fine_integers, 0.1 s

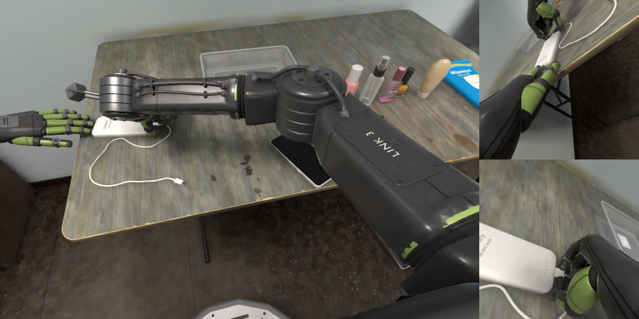R 585 77 737, 8 6 -100, 92 -39 5, 1, tips 14 36 106, 18 58 107, 7 45 63, -10 43 56, -22 42 51. L 593 322 707, 15 -22 -96, -19 95 -24, 27, tips 56 -104 75, 26 -141 98, 2 -151 105, -18 -145 98, -40 -123 85. Camera 96 -15 1195, 60 -14 -79, -23 -97 0
58458,7686,73717,-26123,-17327,-1522,65,1412,3593,10559,1842,5845,10674,660,4470,6297,-991,4298,5620,-2181,4157,5121,59326,32239,70675,-3168,29777,-3542,2733,5597,-10371,7464,2611,-14146,9840,222,-15061,10544,-1762,-14475,9760,-4016,-12265,8522

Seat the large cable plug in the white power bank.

58276,8852,73699,-26161,-17292,-1490,37,2112,5793,9059,2342,3745,9274,660,4472,6289,-1007,4283,5591,-2120,4075,5188,59153,31223,70435,-2682,29865,-3308,3128,5597,-10376,7456,2821,-14306,9774,1122,-15761,9644,-1755,-14489,9745,-4013,-12277,8509
